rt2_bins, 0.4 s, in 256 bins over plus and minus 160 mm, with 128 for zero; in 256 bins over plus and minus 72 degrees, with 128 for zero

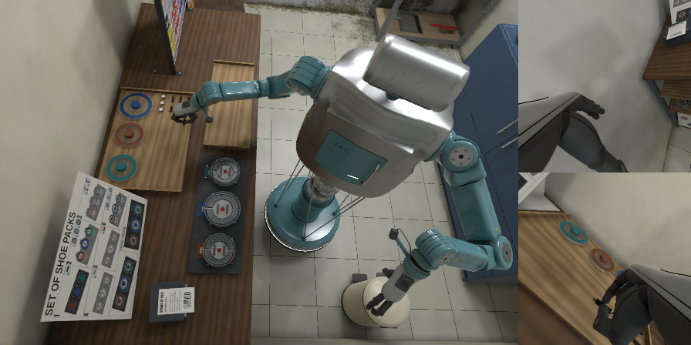R 213 -634 78, 4 -6 -100, 50 -86 7, 0, tips 17 38 106, 19 57 108, 6 44 63. L 445 251 270, 0 0 -100, -100 0 0, 96, tips 15 12 123, 21 -106 124, 4 -106 125. Base. Camera 724 -82 1176, -40 -14 -90, -52 85 9

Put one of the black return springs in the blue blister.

0 187 185 132 132 130 128 255 128 128 128 128 128 128 128 128 128 128 128 128 128 128 128 0 128 128 128 128 128 128 128 128 128 128 128 128
